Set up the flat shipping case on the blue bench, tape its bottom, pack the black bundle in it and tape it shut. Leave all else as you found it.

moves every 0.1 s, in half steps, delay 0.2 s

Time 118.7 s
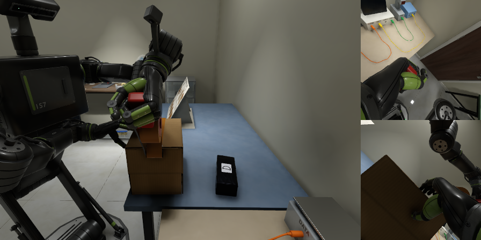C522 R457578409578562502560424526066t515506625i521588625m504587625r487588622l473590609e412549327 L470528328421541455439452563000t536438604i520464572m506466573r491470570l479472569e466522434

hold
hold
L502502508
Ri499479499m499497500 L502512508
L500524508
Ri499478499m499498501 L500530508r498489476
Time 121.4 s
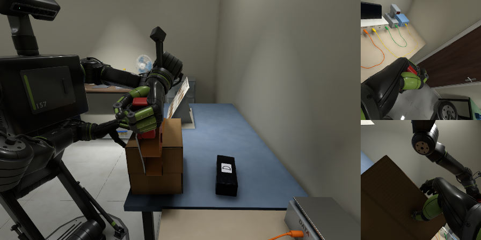C522 R457578410578562502559424526066t515506625i521587625m504587625r487588622l473590609e412549327 L470531329421530447439467572000t536438605i520464572m506466573r491470570l479472569e468534440

hold
hold
Ri500477497
hold
L500496502
hold
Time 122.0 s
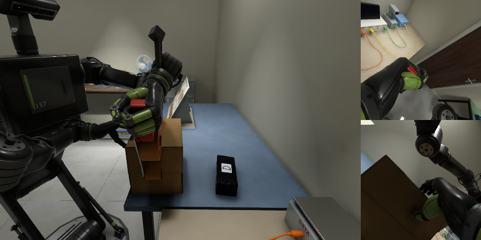C522 R457578410578562502559424526066t515506625i521587625m504587625r487588622l473590609e412549327 L470530327421530446438467571000t536438604i520464572m506466573r491470570l479472569e468534439

Ri500478498 Ll498488475
Lm499494478
Lt498489493
R498512498t500494500i500483501m500506501r500506500l500505498 L499490504
R493492497t500483499i500497504m500518500r500518500l499514494 L498456519
R491468498t500483499i500500504m500518500r500515500 L497418533502500498500e512458524
R493448495i500503501r500509499l499509495e506466490 L496404548499500496500l499488475e518456533
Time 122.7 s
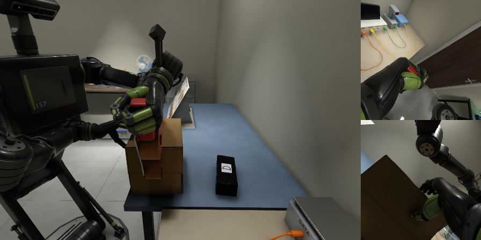C522 R457577409578563502561425526078t515499625i521587627m504595626r487596622l472596607e412548327 L470527329421530446438467572000t535438604i520464572m505466573r491470570l478472569e468532440

R494434491i500512498r500504499e503452485 L493410559498500498500e515466542
R500424484i500516496e496442474 L492418574498502498500e518474553
R505428476t500499500i500516496e491444467 L495440585500502498500e519486565
R507448478500496502500 L495458595498500498500e514500581
R506474482499494504500 L494474602498502498500r499488476e509514588
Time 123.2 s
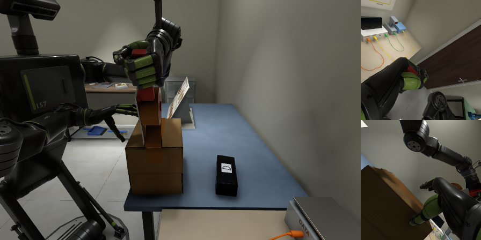C522 R457560405576565501562426527096t515488623i521600626m504607625r487607621l472602604e412536322 L470504346422528444438471573000t535438604i520464572m505466573r491470570l479472569e473525454

R507488484499494504500 L495484608500502498500e504518591
R507494484499494506500 L493490608500502498500e499518588
R506494482499494506500 L493492608500502498500e493518590
R509494477499494506500m497499500r500501500 L494494610502502502500e488516591
R509494477498492509500m498500500 L493490604500500502500e482516586
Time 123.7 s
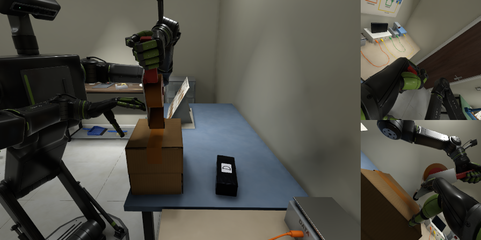C522 R459557401573569505564430532096t515488623i521605624m505606625r488606621l472602604e406529314 L469500375422525443438477575000t535438604i520464572m505466572r491470570l479472569e474530479

R511492469499488513500m499500500 L494492600e478516583
R519490455498482519500 L495494595502502500500e476510575
R524488443495476524500 L494494592500502498500e471510574
R527486439495474526500 L493494590500502498500r498488476e467508573
R525484439497472525500 L495492587500502498500e465508565
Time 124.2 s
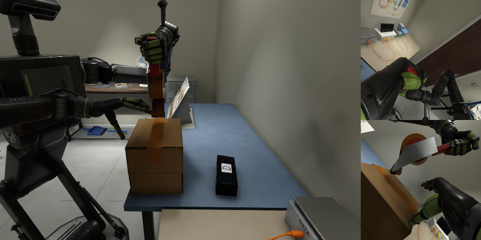C522 R464556391560579511568442544096t515488623i521605624m504606625r488607621l472602604e392516303 L468498402422522441437479575000t535438604i520464572m505466572r491470570l479472569e467534502

R526486441497472525500 L495494589500504498500e461504566
R529486444497472525500 L496494591500504500500
R529486446497472525500 L496494591500502500500
R532480444497474523500e526364599 L496494591498502498500
R527480449496478519500e529432567 L495496579
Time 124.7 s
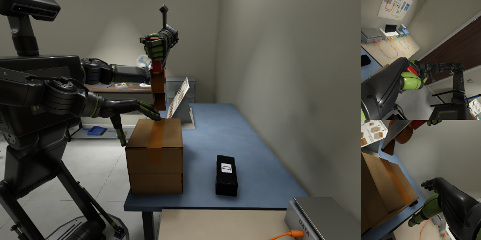C522 R471554374535591521566460563096t515488623i521605624m504606625r488607621l472602604e384485309 L467497427422520441438481576000t535438604i520464572m505466572r491471569l479472569e456534520

R520490452494480520500e527484531 L496494566500502498500
R513498456496484517500e528506514 L495494552
R506498472498490511500e518506508 L496494530
Re509504504
hold
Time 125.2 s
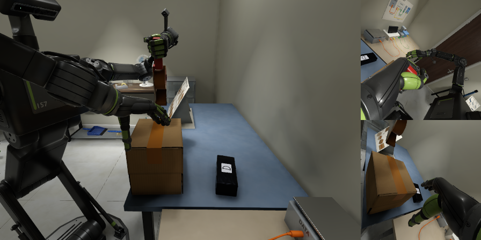C522 R477552363517596521561473575096t515488623i521605624m504606625r488607621l472602604e390477319 L466496443422519441438484577000t535438604i520464572m505466572r491471569l479472569e445531531

L496498501502500500500
R496498501
hold
hold
hold
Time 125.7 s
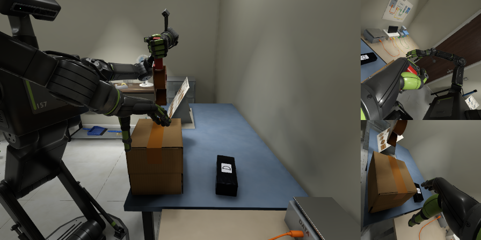C522 R476552363517596521560473575096t515488623i521605624m504606625r488607621l472602604e390478319 L466496444421518441438484577000t535438604i520464572m505466572r491471569l479472569e445532532

L495498497i501492479
L493498497l499488475
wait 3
L496498499e506514492
Le513528485
Le521540475
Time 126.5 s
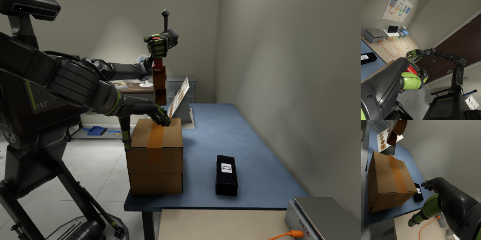C522 R476552363517596521560473575096t515488623i521605624m504606625r488607621l472602604e390478319 L466496443421518441438484577000t535438604i520464572m505466572r491471569l479472569e445532531

L496498499503500497500e529552465
Le537564453
Le519534473
Le509514486
Le509516486
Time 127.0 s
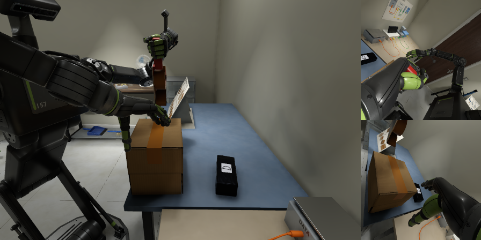C522 R477552363517596521561473575096t515488623i521605624m504606625r488607621l472602604e390478319 L466497443422518441438484577000t535438604i520464572m505466572r491471569l479472569e448539527

Le509516486
Le509516486
Le509516486
Lm500493478e509516486
L492506502503502493500e504520491
L476540513499506476500t499489493e492558490
